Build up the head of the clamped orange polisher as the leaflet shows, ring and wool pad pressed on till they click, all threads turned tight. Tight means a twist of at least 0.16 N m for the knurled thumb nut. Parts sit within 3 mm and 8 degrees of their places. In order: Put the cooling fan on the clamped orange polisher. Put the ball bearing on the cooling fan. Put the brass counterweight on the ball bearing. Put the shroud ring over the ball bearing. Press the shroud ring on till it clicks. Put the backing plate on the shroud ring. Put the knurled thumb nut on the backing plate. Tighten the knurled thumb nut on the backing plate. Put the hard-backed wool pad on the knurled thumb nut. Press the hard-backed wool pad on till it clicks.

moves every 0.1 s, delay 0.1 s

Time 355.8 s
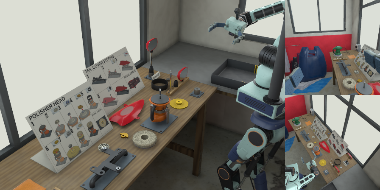C531 R601652653435508424425477562138e718613667

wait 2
R498499502501501500500
R496497504502502500500
R493495505504504500500
R490493507505506501500
R488491510506507501500
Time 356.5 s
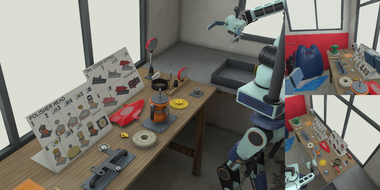C531 R599651655432511427428474564138e718612666

R486489513507508501500
R482487514509510501500e494485480
R480486514510511501500e492483477
R478484516510512500500e491484476
R477482518511512501500e490484475
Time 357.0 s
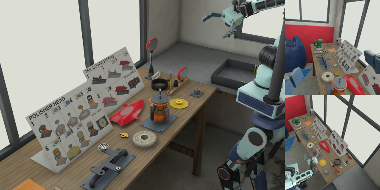C531 R590644661421520442439462570138e716605656

R474481518512513501500e487483473
R472481518512514500500e484483473
R470481518512514500500e481482472
R468482518512514500500e477483473
R465484518512514500500e474484474
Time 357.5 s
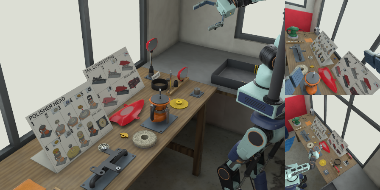C531 R572633672409531472459444572138e704593639

R464487517511514500500e471485476
R462491517510514499500e468485478
R461496516509514498500e465487482
R460502516508514498500e464489486
R460508516507513498500e461491490
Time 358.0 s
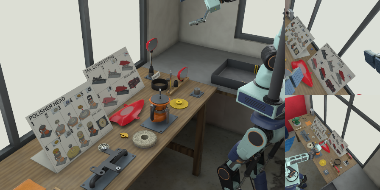C531 R553629679407537499473433569138e689587629

R461514516506513497500e460493494
R463520517504513496500e460494499
R466526516501513496500e460496505
R469532516499513496500e461499509
R472537516498513496500
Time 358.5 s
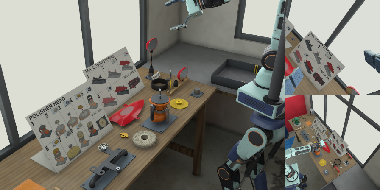C531 R531642689414544525485431571138e663583628

R477540515496513496500
R482541513494512495500e469504522
R486542511493512495500e473506526
R490543511491513495500e476508530
R493541505490512495500e481509530
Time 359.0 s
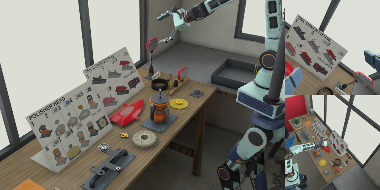C531 R522663695424554537495439579138e649585638

R498539502489512495500e485510532
R501535501488511495500e489511533
R503530498487510495500e494511532
R505526495487510496500e497511531
R506521494487509497500e500511530
